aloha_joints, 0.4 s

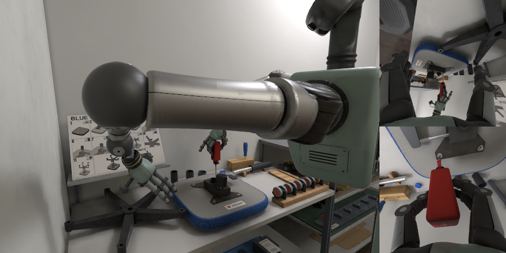R joints 110 30 -119 96 -68 -3 88, 631 -201 237, 30 -11 -95, 40 92 2, 35, tips 0 -27 144, 23 25 146, 0 26 146, -23 79 145. L joints 110 67 -122 102 -51 29 -42, 523 291 223, 7 -54 -84, 99 13 0, 126, tips 0 76 145, 23 -74 147, 0 -74 147, -23 -74 147. Torso joints 628. Base. Camera -57 690 568, 69 -70 -17, -71 -70 -2
[1.916, 1.168, -2.134, 1.772, -0.887, 0.503, -0.734, 1.00, 0.000, 0.076, 0.145, 0.023, -0.074, 0.147, 0.000, -0.074, 0.147, -0.023, -0.074, 0.147, 1.924, 0.516, -2.073, 1.668, -1.186, -0.057, 1.538, 0.28, 0.000, -0.027, 0.144, 0.023, 0.025, 0.146, 0.000, 0.026, 0.146, -0.023, 0.079, 0.145, 0.628, 0.000, 0.000, 0.000]

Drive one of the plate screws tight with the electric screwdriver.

[1.916, 1.167, -2.134, 1.771, -0.888, 0.504, -0.734, 1.00, 0.000, 0.076, 0.145, 0.023, -0.074, 0.147, 0.000, -0.074, 0.147, -0.023, -0.074, 0.147, 1.917, 0.517, -2.076, 1.667, -1.181, -0.059, 1.538, 0.16, 0.000, 0.002, 0.132, 0.023, 0.002, 0.138, 0.000, 0.001, 0.138, -0.023, 0.080, 0.145, 0.628, 0.000, 0.000, 0.000]
